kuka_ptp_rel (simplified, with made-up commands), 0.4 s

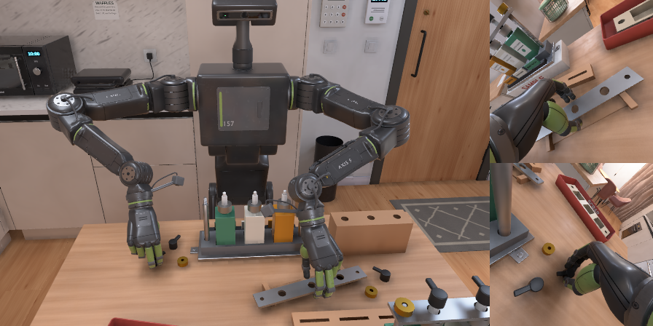R joints 92 64 -115 119 -134 45 -120, 461 -241 18, -1 0 -100, 97 25 -1, 15, tips 14 30 124, 24 59 125, 6 60 125, -10 43 56, -22 41 51. L joints 90 32 -109 96 49 -70 95, 567 145 28, 0 0 -100, -96 -29 0, 45, tips 15 -18 124, 24 -77 125, 6 -78 125, -10 -40 65, -22 -39 59. Torso joints 465. Base. Camera 1160 -41 664, -88 4 -47, 4 100 0

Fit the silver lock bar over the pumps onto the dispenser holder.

R: GRIP(0.4)
L: PTP_REL {A1 -0.11, A2 -0.04, A3 -0.02, A4 -0.12, A5 -0.09, A6 0.08, A7 0.01}
L: GRIP(48.2)
L: SET_thumb({thumb_x 0.0, thumb_y 4.8, thumb_z 1.1})
L: SET_index({index_x 0.0, index_y -2.1, index_z 0.5})
L: SET_middle({middle_x 0.0, middle_y -1.7, middle_z 1.0})
L: SET_ring({ring_x 0.1, ring_y 0.3, ring_z 0.2})
L: SET_little({little_x 0.0, little_y 0.1, little_z 1.0})
